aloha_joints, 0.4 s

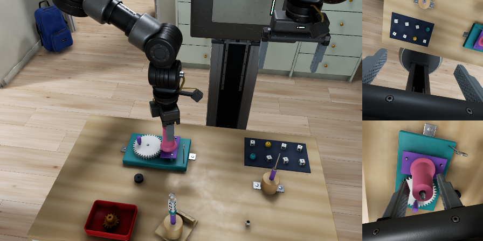R joints 106 27 -121 117 -63 3 -116, 461 -207 892, 0 0 -100, 92 39 0, 45. L joints 151 3 -137 110 -31 45 -164, 450 84 1140, 0 0 -100, 0 -100 0, 110. Torso joints 714. Base. Camera 1091 -86 1554, -71 -9 -70, -12 99 0
[2.642, 0.050, -2.386, 1.925, -0.538, 0.792, -2.866, 1.00, 1.853, 0.478, -2.108, 2.044, -1.104, 0.047, -2.030, 0.41, 0.714, 0.000, 0.000, 0.000]

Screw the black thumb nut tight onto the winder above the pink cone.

[2.641, 0.049, -2.387, 1.924, -0.538, 0.793, -2.866, 1.00, 1.941, 0.499, -2.071, 2.053, -1.147, 0.145, -2.035, 0.41, 0.714, 0.000, 0.000, 0.000]
